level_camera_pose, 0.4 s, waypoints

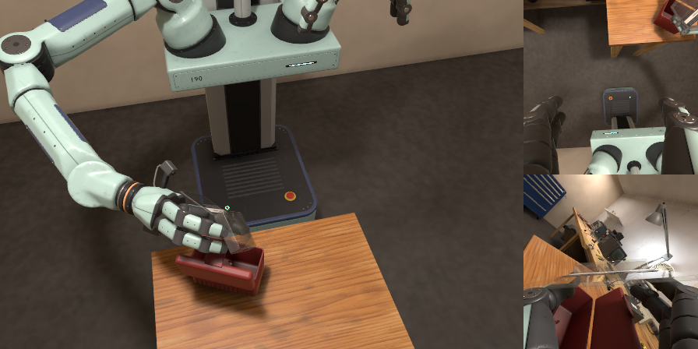R -64 619 384, 92 1 -39, -25 -74 -63, 93, tips 0 -62 177, 15 62 178, -15 45 178. L 166 401 706, 0 100 0, -98 0 -22, 152, tips 0 92 177, 15 -91 178, -15 -91 178. Camera 1673, 0 77 64, 100 1 0
R484655346592501461475426437093t500500500i500500500m500500500 L542600427500600500402500478152t500500500i500500500m500500500

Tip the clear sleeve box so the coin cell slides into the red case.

R484655346592499461473427438078t500512500i500483500
